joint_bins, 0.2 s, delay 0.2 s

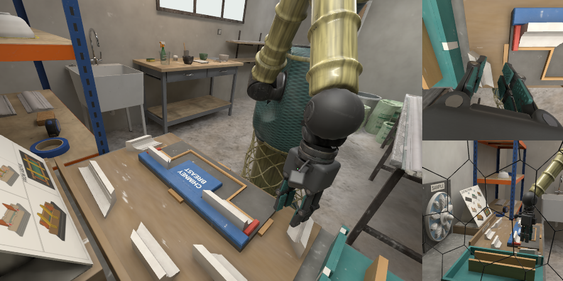R joints 150 -5 4 108 2 -41 55, 709 -156 111, 1 -1 -100, -78 -63 0, 36. Torso joints 538. Camera 1048 -313 447, -86 -11 -49, -18 98 8

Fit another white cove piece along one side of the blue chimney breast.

127 129 134 127 121 128 116 82 128
